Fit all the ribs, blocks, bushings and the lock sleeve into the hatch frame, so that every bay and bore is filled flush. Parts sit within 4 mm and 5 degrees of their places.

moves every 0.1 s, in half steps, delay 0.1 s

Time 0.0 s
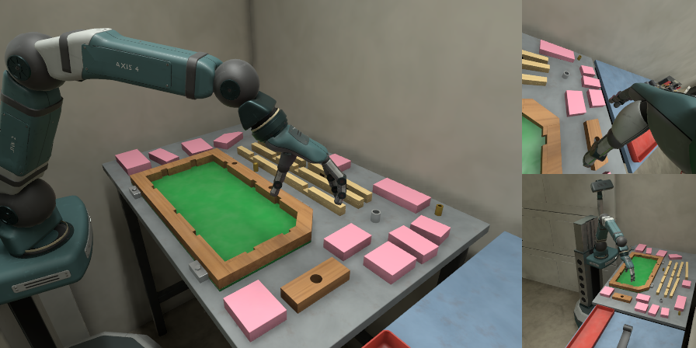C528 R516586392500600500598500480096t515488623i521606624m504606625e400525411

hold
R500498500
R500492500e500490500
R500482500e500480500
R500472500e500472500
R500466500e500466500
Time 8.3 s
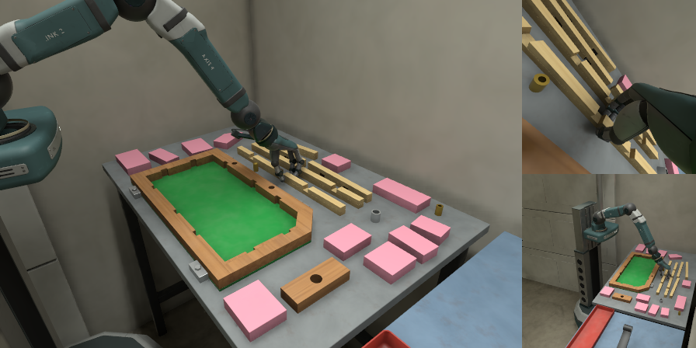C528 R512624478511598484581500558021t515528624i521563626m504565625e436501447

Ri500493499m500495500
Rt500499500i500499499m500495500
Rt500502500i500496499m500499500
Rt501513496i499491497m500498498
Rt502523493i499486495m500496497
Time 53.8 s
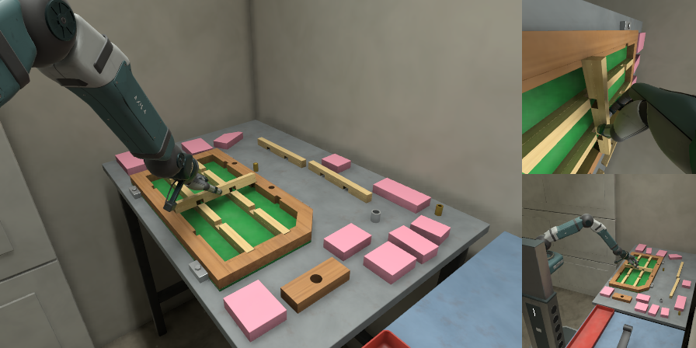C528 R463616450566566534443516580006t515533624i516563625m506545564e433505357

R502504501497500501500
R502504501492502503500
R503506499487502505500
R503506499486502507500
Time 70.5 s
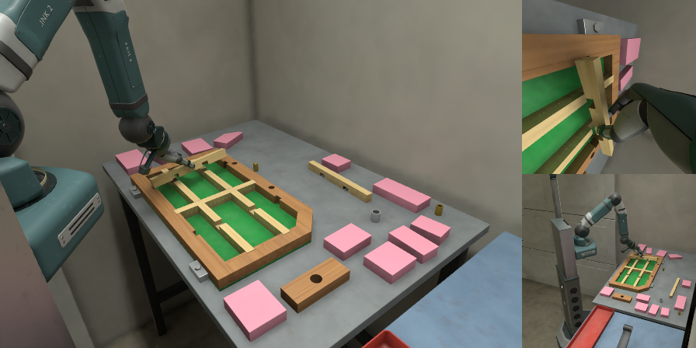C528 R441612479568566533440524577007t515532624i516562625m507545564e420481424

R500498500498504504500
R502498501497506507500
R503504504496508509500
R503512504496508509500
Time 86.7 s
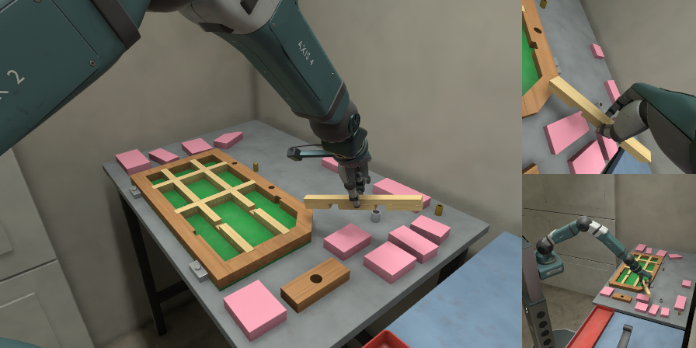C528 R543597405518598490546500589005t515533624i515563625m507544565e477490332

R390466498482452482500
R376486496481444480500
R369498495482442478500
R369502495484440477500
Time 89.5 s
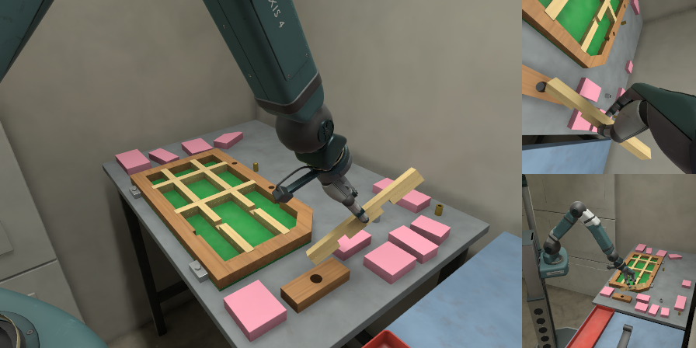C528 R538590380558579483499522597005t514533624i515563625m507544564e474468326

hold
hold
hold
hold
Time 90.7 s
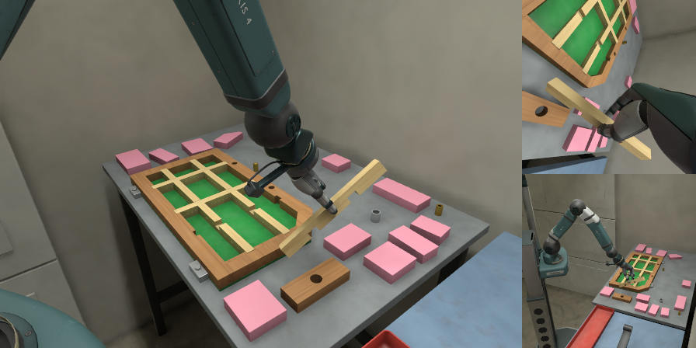C528 R522590389560580490487522597005t514533625i515563625m507544564e469467328

R394500565501476503500
R392500564499474502500t502507498
R389500565499474502500
R389500565501476503500
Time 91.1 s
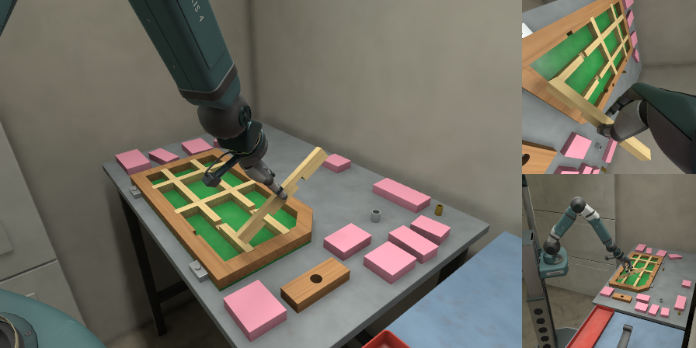C528 R500590403560580501469522592005t515533625i515563625m507544564e460466333

R392500564501476503500
R395504563501476503500
R402512557499478502500
R423522545499484502500
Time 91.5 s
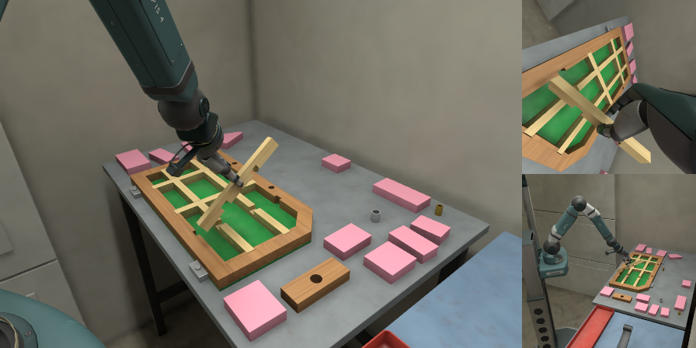C528 R478591416558581511453522585005t516533625i515563625m507544564e451467339

R448528530501490503500
R471520515
R487508505502498501500
hold
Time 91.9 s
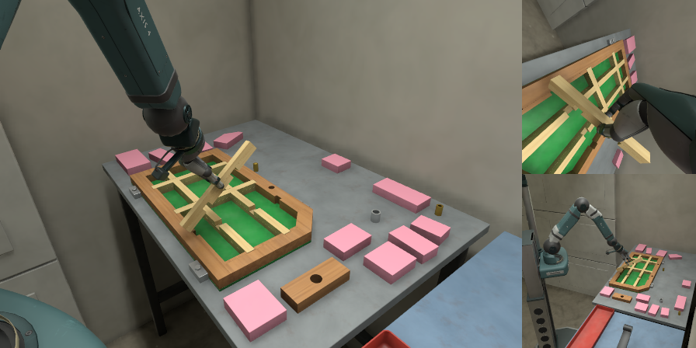C528 R469595422556582515447521582005t516533625i515563625m507544564e447471344

hold
hold
R497500501499496497500
R497502501498492495500
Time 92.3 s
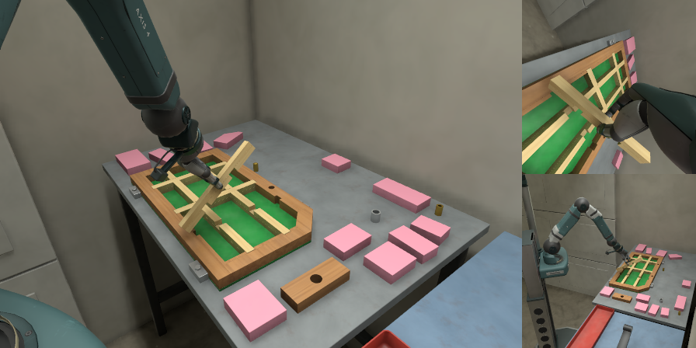C528 R468596422556581515447521582005t516533625i515563625m507544564e447471345

R498506499498492495500
R498512499
R502518501499498497500
R507522503501498498500
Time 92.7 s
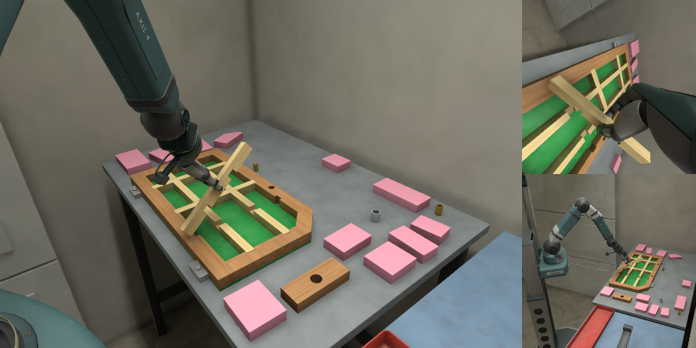C528 R468597422558580517444524579005t516533625i515563625m507544564e447472346

R517526506502498496500
R525530508505498494500
R525530508505498494500
R523530507504498495500
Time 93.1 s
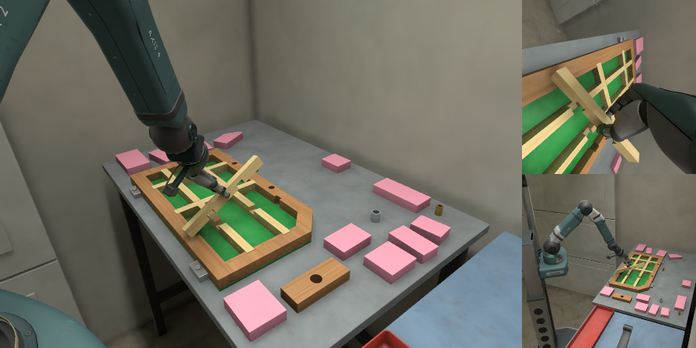C528 R472603424560577520443524579005t516533625i515563625m507544564e449476350

R523536507505498494500
R524544505505498494500t499507498
R522542504505498494500
R517534501504498495500
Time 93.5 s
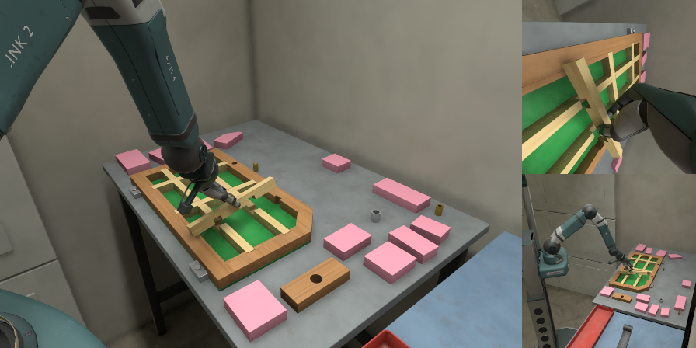C528 R477612425564574523444524579005t515533625i515563625m507544564e452483355

R509520500
R503506499501500498500
hold
hold
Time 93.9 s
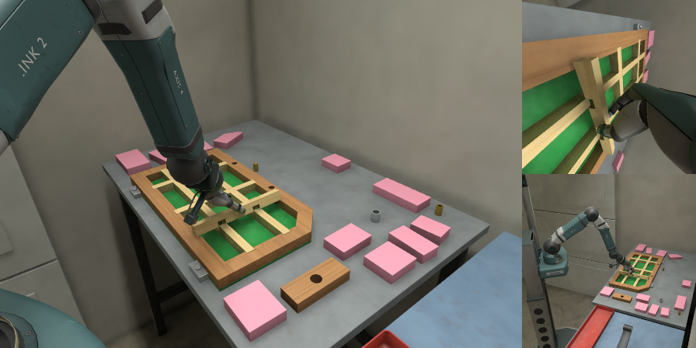C528 R479615426565572524444524579005t515533625i515563625m507544564e454488357

hold
R507502503504502500500
R511502505506504501500
R503502504503504504500
R493502501
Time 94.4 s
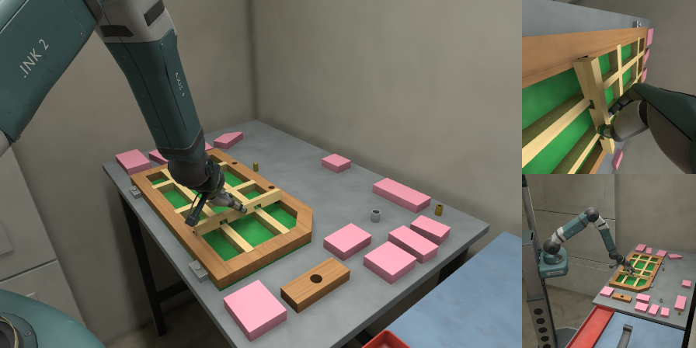C528 R480615426565571525445522580005t514533624i515563625m507544564e454488358

R496502505503500499500
R500502509508498497500
R499504506513498495500t502507498
R495504502513498495500
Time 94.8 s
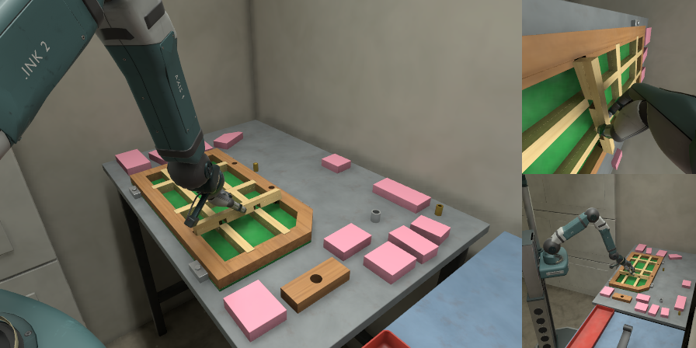C528 R479616427565571527445520581005t514533624i515563625m507544564e454489358

R496504500511498496500
R498504499
R501504498495500502500
R501504498489502504500
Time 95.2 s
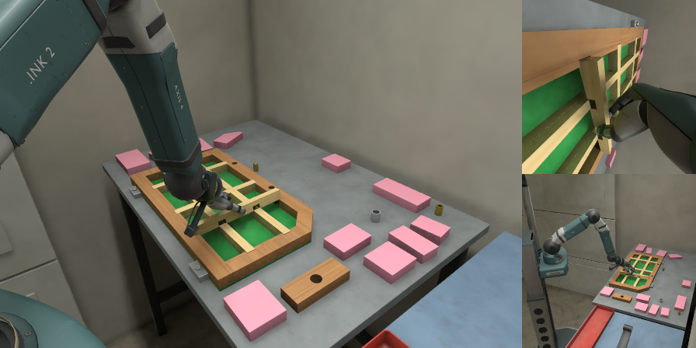C528 R479617428567567533445515582006t515532625i515562625m507544564e454491360

R503504499488502506500
R504506497487502505500
R504506497489502504500
R503506499
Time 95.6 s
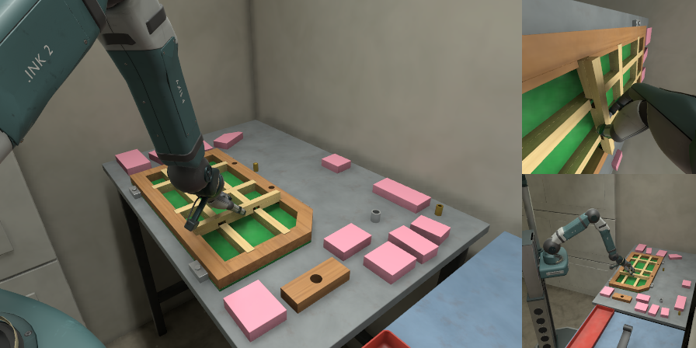C528 R479618427565572526445520581005t515533624i515563625m507544564e454490359

hold
R501504498
R497506496
R495506496499500502500
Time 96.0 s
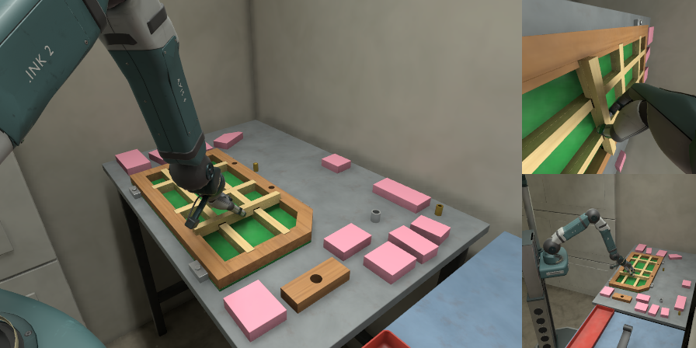C528 R479618427564573524445521581005t515533624i515563625m507544564e454491359

R499506497
R504506502500500500500
hold
R504502502
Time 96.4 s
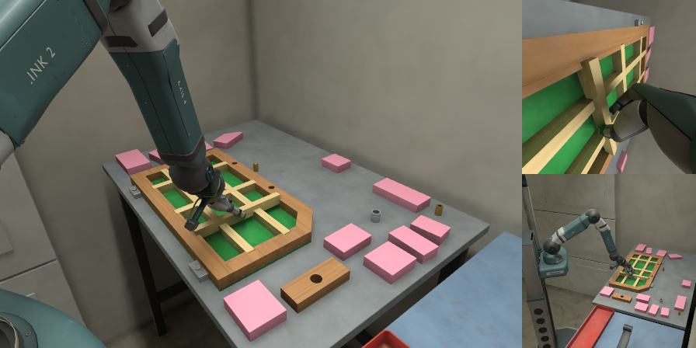C528 R479620427564573524445521581006t515533624i515563625m507544564e454491360

hold
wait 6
R502506501
R503512499t500505499i501495499
R503510499t500502500i500499500
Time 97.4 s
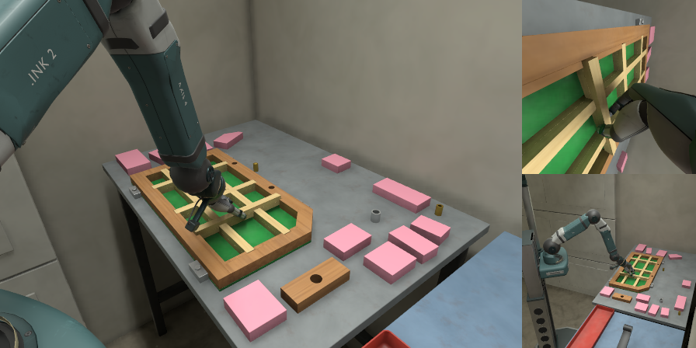C528 R479620427564573524445521581006t515533624i515563625m507544564e455492360

Rt500499500i500501500
Rt500497500i500503500
Rt500496500i500504500
hold
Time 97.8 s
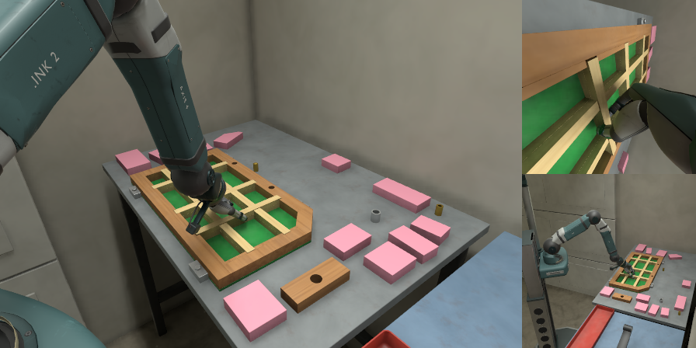C528 R479622427564573524446521581008t515531625i515565625m507544564e455493361

Rt500496500i500501500m500500502
R500500500m500499506
Rm500500506
Ri500501500
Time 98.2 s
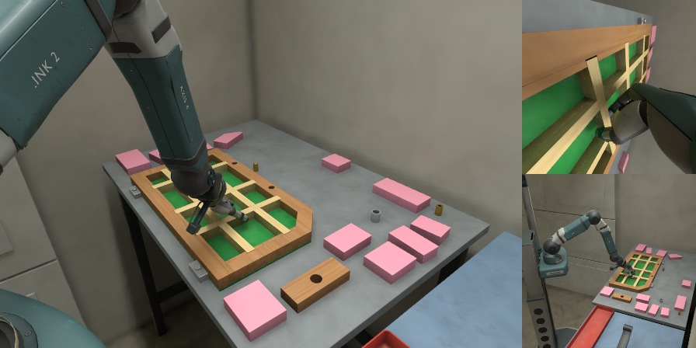C528 R480622427564573524446521581014t515527625i515567625m507544567e455493361

Rm499501503
hold
R500498500m500500502
Ri500499500m500500502
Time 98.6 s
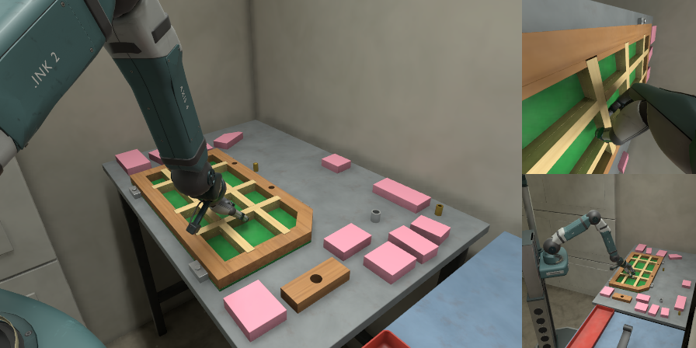C528 R480622427564573524446521581015t515526625i515569625m506544572e455493361

hold
hold
Rm500500501
hold
R498500499
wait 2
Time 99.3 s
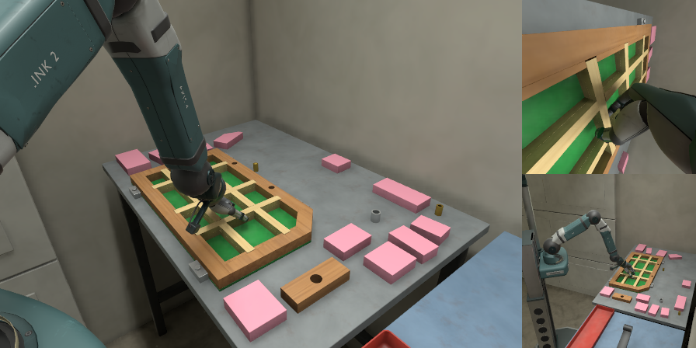C528 R479621427564573524445521581015t515526625i515568625m506544574e455493360

hold
R500488500t500488500i500511500
R503472499t500483500i500517500
R517450497501506503500
R537438496501514507500
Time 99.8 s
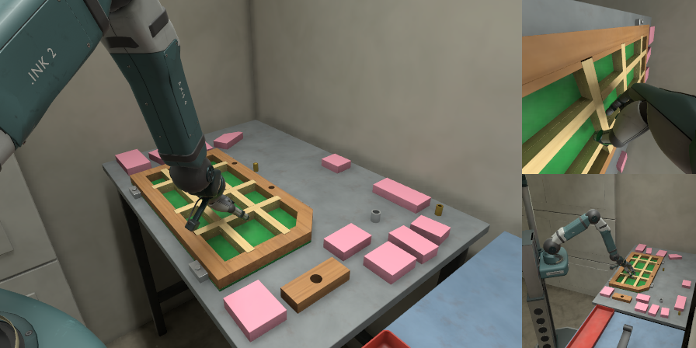C528 R479619427564573524446521581028t515517625i515577626m506544574e454491359

R570452493502528514500
R603476489503542521500
R626490487504550524500
R634496484506552525500
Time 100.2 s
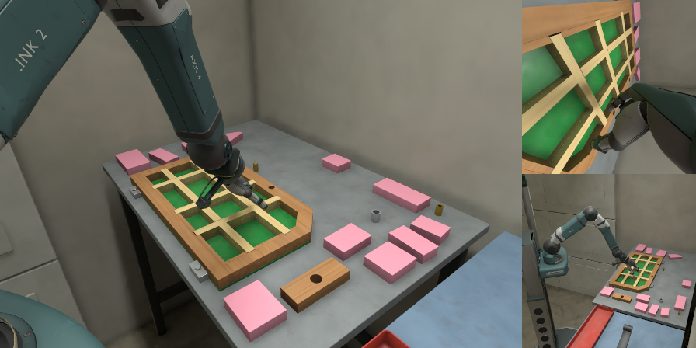C528 R493609425560579512462515591040t515509625i515585625m506544574e460484353

R637496483508554526500
R639496482508554524500
R639498482509552522500
R637498481511552523500
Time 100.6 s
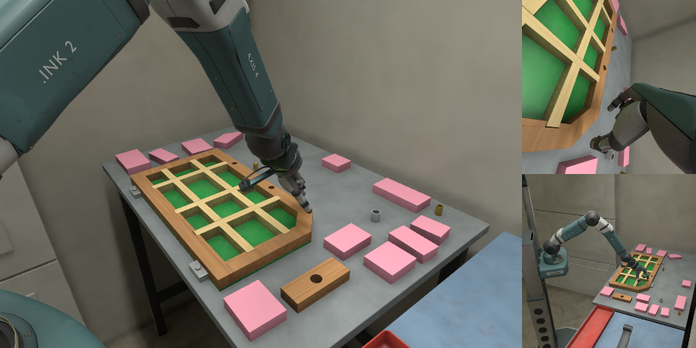C528 R522609421545589495499506600040t515509625i515585625m506544574e474489349

R638498480512552521500
R638498480512550521500
R638500480513550519500
R637500477516550519500
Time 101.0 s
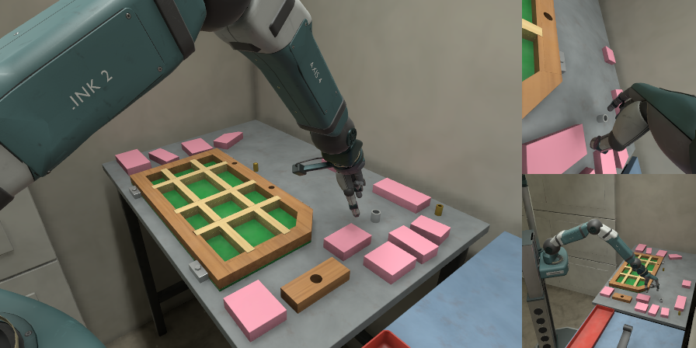C528 R551609417525596489537501593040t515509625i515585625m506544574e487498346

R633506477514548518500
R625512480513542515500
R598524485511532510500
R565532489508522506500
